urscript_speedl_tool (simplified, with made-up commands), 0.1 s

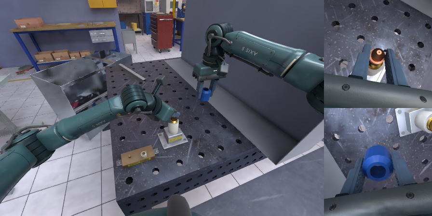R 169 289 447, 0 100 0, -96 -1 -27, 42. L 46 342 397, 58 65 49, 64 1 -77, 25. Base. Head 6 39. Camera 505, 0 63 78, 100 0 0

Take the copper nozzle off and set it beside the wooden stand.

right: speedl(in_tool([0.000, 0.000, 0.000, 0.00, 0.00, 0.00]), a=5)
right: rq_move(184)
left: speedl(in_tool([0.059, -0.002, -0.050, 0.00, 0.00, 0.00]), a=5)
left: rq_move(209)
set_base([0.000, 0.000, 0.00])
set_head([0.00, 0.00])
